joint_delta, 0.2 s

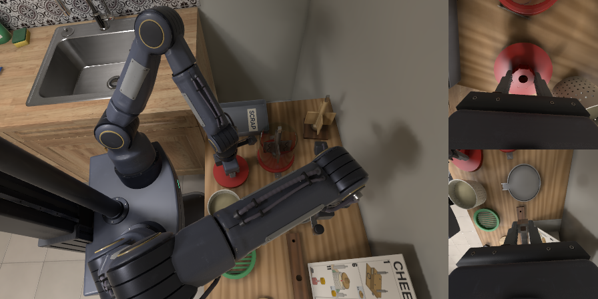R joints -13 34 1 71 -20 81 -63, 538 -167 258, 0 0 -100, 99 -17 0, 21. L joints -9 42 15 118 -49 39 68, 372 77 36, 0 0 -100, 7 -100 0, 46. Torso joints 504. Base. Camera 373 -289 886, -1 46 -89, 97 -20 -11

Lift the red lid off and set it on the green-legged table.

R500500500500500501500479 L500500500500501501500514 B500500500
